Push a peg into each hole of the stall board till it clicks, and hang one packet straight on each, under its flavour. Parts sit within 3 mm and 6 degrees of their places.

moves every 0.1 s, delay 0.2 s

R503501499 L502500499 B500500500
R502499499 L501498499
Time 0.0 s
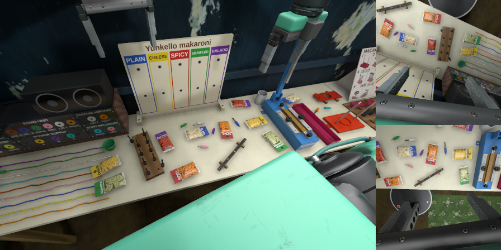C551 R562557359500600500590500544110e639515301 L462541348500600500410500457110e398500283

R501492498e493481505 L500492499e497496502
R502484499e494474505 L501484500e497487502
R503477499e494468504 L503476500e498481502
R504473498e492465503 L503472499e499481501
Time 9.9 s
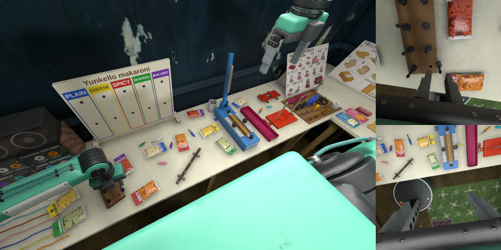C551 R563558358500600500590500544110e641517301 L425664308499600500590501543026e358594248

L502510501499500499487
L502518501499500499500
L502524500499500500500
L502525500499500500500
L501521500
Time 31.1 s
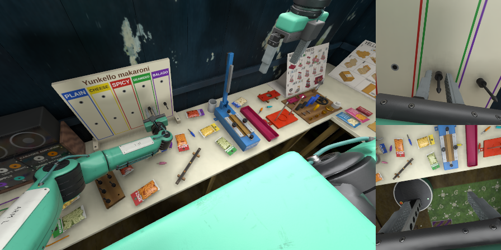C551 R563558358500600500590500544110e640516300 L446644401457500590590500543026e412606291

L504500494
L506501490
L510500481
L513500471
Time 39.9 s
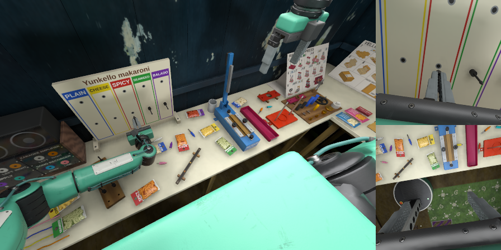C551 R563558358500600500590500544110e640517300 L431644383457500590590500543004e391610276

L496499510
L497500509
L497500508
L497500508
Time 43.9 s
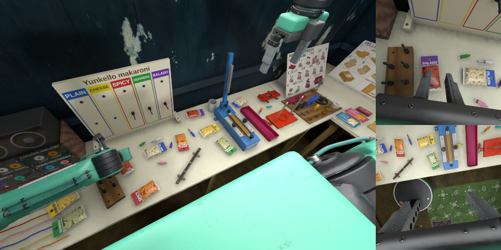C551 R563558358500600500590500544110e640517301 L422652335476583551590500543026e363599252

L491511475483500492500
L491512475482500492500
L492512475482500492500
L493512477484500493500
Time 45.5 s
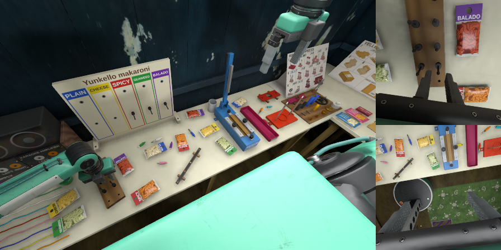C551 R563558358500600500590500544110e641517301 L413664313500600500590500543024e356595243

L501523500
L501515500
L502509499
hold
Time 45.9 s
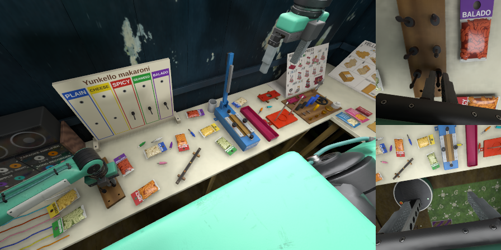C551 R563558358500600500590500544110e641517301 L413675313500600500590500543012e358598243

hold
L502501499500500500488
hold
hold
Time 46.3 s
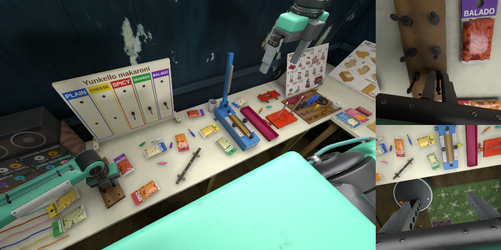C551 R563558358500600500590500544110e640517301 L413677314500600500590500543012e358599243

hold
L501500499
L501497499
L501490499
L502480500
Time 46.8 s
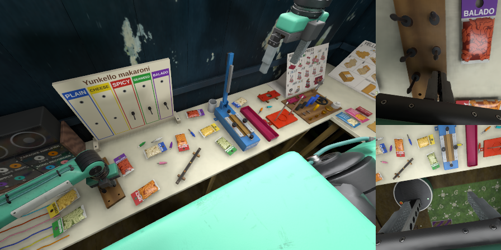C551 R563558358500600500590500544110e641517301 L413677313500600500590500543004e358599243

L502473502501500501500
L503469505504500502500
L504469509507500504500
L505474515511500506500
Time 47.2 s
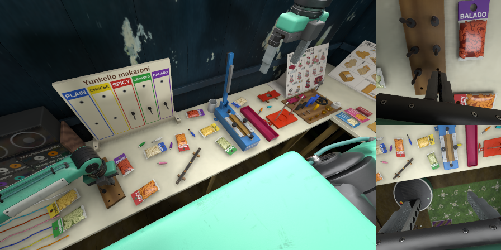C551 R563558358500600500590500544110e641517301 L413669314500600501590500543004e357597243

L507480519515500507500
L507484521517500508500
L507486522518500509500
L506488522518500509500
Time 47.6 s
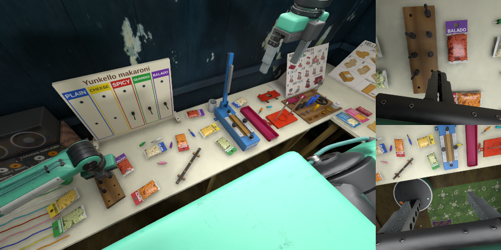C551 R563558358500600500590500544110e641517301 L415658320492598516590500543004e356594245

L505490521518500508500
L504493521518500508500
L503494521518500509500
L502494521518500509500
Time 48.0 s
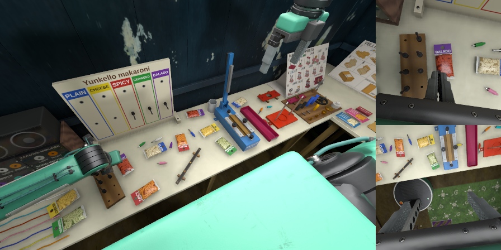C551 R563558358500600500590500544110e640517301 L417653329481589541590500543004e358595248

L502495520518500509500
L501496521518500509500
L500497521518500509500
L499497522518500509500
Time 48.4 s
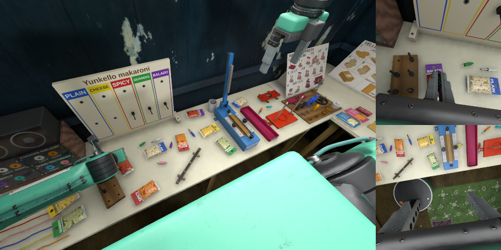C551 R563558358500600500590500544110e640517301 L417650338470573562590500543004e361599249

L500497522518500508500
L499497523518500508500
L498497524519500509500
L497495526519500509500
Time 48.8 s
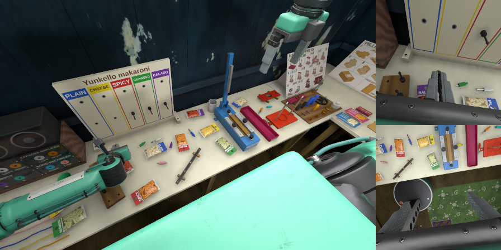C551 R563558358500600500590500544110e640517301 L416649347462550578590500543004e365604251

L498494527518501509500
L497493528517500508500
L497492528516500508500e512503515
L496493527513500506500
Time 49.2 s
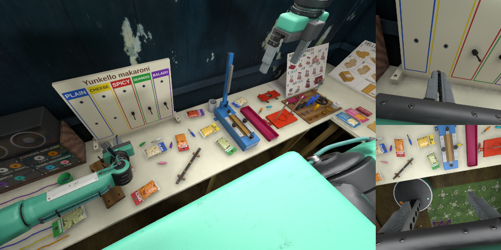C551 R563558358500600500590500544110e640517301 L415647357458527587590500543004e370609254

L495494524509500505500
L496497517505500503500
L497498510
L499499504501500500500
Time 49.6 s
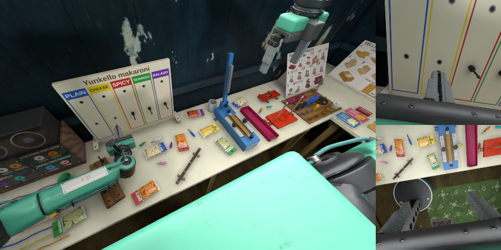C551 R563558358500600500590500544110e640517300 L412644370457502590590500543004e375611260

L501500501
hold
hold
L500500502
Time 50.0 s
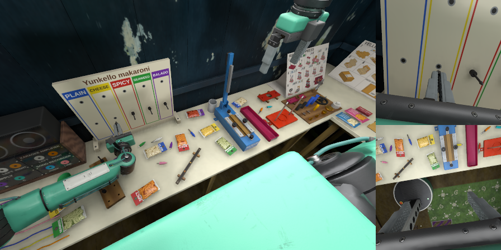C551 R563558358500600500590500544110e640517300 L411644373457500590590500543004e376611261

L499500506
L497499510
L496499511
L496499511
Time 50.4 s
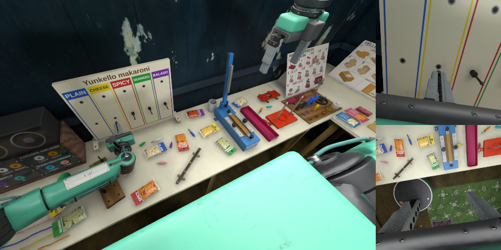C551 R563558358500600500590500544110e640517301 L411644374457500590590500543004e376610262

L497500509
L497500508
L497500508
L497499508
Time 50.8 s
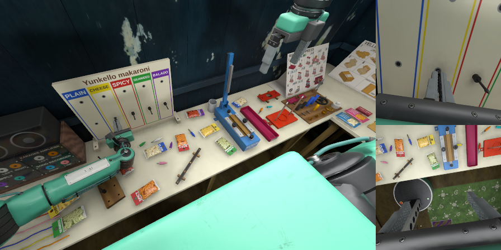C551 R563558358500600500590500544110e640517300 L409644379457500590590500543004e377610264

L497500509
L497500509
L497500509
L498500507
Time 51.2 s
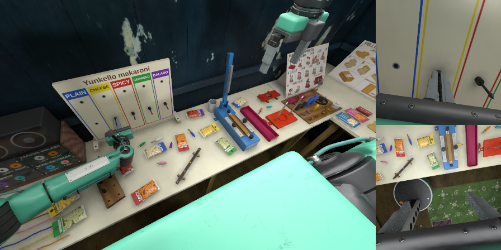C551 R563558358500600500590500544110e640517301 L407644382457500590590500543004e378609265

hold
hold
L500500503
L501500500500500500522
hold
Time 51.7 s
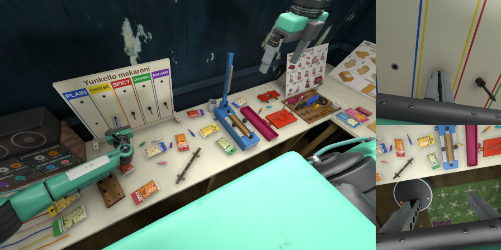C551 R563558359500600500590500544110e640517301 L407644383457500590590500543004e378609266

hold
hold
L502499497
L504500494
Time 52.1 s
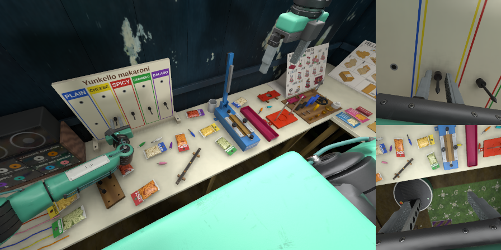C551 R563558358500600500590500544110e640517300 L407644383456500590590500544026e378609265

L506500490e497499498
L511500481e495500494
L514500472
L517502464498500499500
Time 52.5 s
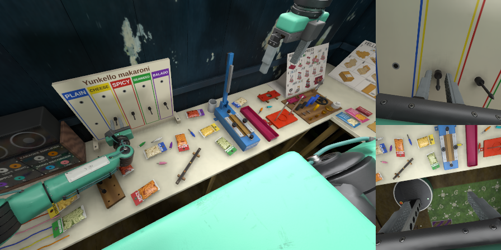C551 R563558358500600500590500544110e640517300 L407644381457500590590500543026e377609264

L515503461495500498500
L511505463491500496500
L506507467488500495500e485494483
L502507472485500493500
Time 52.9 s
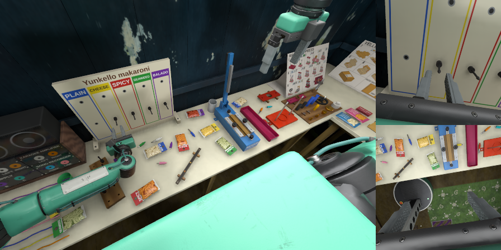C551 R563558358500600500590500544110e640517300 L413644367457504590590500543026e374611258

L500507474483500492500
L498507475483500492500
L497507475483500492500
L497506474483500492500
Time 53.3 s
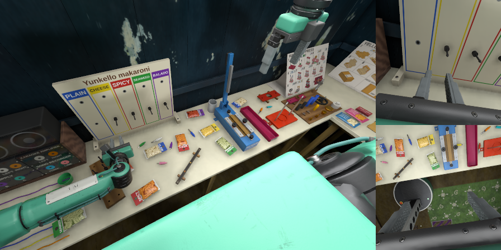C551 R563558358500600500590500544110e640517301 L414647356458523588590500543026e368609251

L498505474482500492500
L497505474482500492500
L496505475483500492500
L496505475483500492500
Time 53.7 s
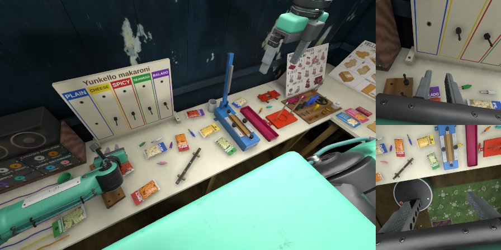C551 R563558358500600500590500544110e641517301 L413650344463552577590500543026e362604246

L497505475482500492500
L496506474482500492500e487481490
L496507474482500491500
L496507475482500491500
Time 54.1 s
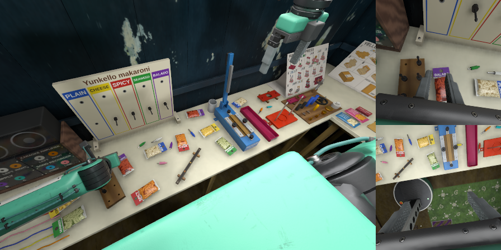C551 R563558358500600500590500544110e641517301 L411651334470571563590500543026e357597242

L496507475482500492500
L496508475482500492500
L496510475482500492500
L497511475483500492500
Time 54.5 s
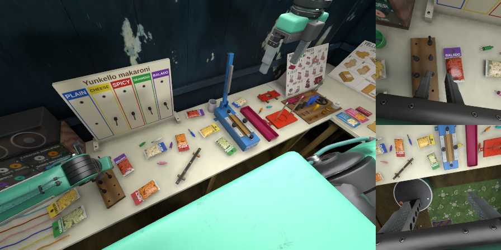C551 R563558358500600500590500544110e641517301 L408654323481590540590500543026e353591238

L497512476483500492500
L496512478484500493500
L498511482486500494500
L499508487490500495500
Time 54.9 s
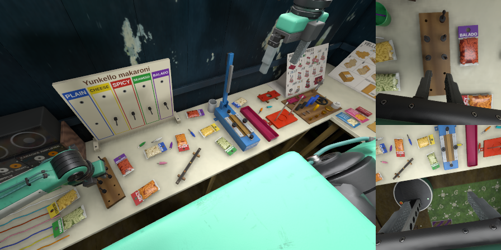C551 R563558358500600500590500544110e641517301 L406659312493598516590500543026e351588235

L500506492494500497500
L501503495497500499500
hold
L501500499
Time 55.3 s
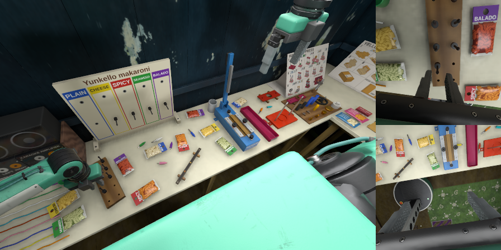C551 R563558358500600500590500544110e641517301 L405662307500600501590499543026e351588234

hold
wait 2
L501505500
L502511499500500500488
L502520499
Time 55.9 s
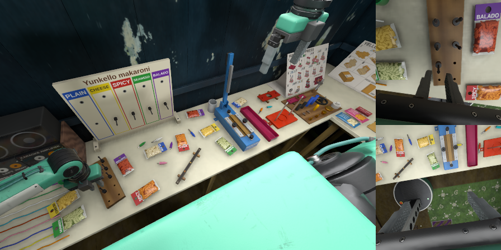C551 R563558358500600500590500544110e641517301 L405662306500600500590500543026e351588234

L502526499500500500497
L502527499
L502523499
L501516500
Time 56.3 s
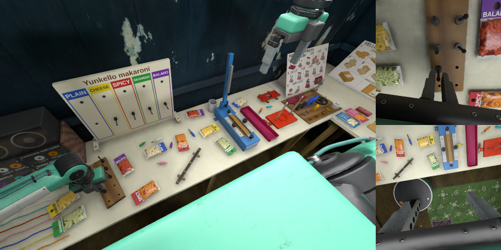C551 R563558358500600500590500544110e641517301 L405671306500600500590500543012e352591234

L501508500
L501503499
L502501499
L502501499500500500488
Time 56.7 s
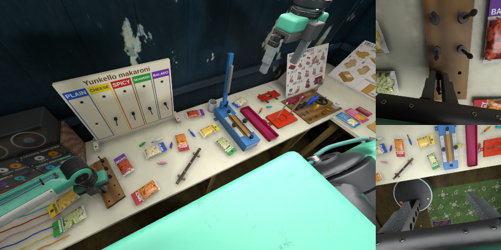C551 R563558358500600500590500544110e641517301 L405677306500600500590500543012e353594235

hold
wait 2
L501499499
L501494499
L501485500
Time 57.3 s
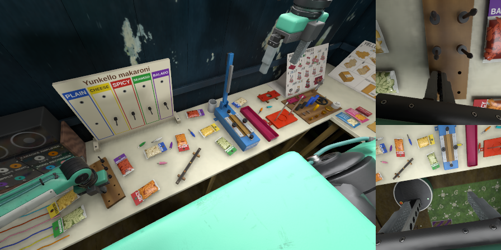C551 R563558358500600500590500544110e641517301 L405677306500600500590500543005e353594235

L502476500501500501500
L503470501503500502500
L503469502505500503500
L504472504509500505500
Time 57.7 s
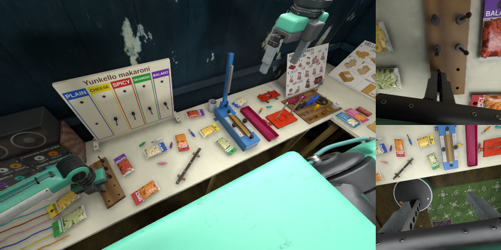C551 R563558358500600500590500544110e641517301 L405673306500600500590500543005e352592234

L505477506513500507500
L506482507516500508500
L505486508517500508500
L504488510518500508500
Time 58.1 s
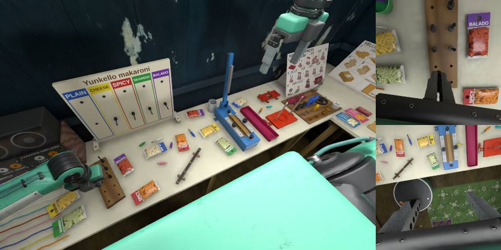C551 R563558358500600500590500544110e641517301 L406659308493599513590500543005e350588233

L503490512518500508500
L502492513518500509500e499503495
L501494513518500509500
L499494515518500509500
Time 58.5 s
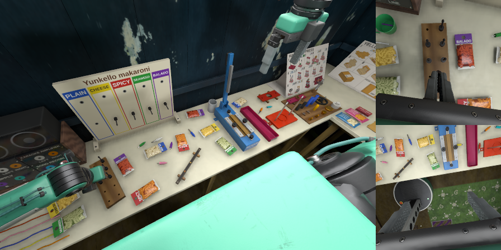C551 R563558358500600500590500544110e641517301 L407654313482591538590500543005e350590230

L498495517518500509500
L496496519518500509500
L495497520518500509500
L494497522518500508500
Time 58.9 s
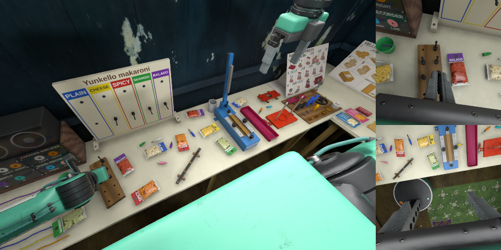C551 R563558358500600500590500544110e641517301 L406651319471575559590500543005e352593230

L494497525518500508500
L493496528518500509500
L492496530518500509500
L491495533519501509500
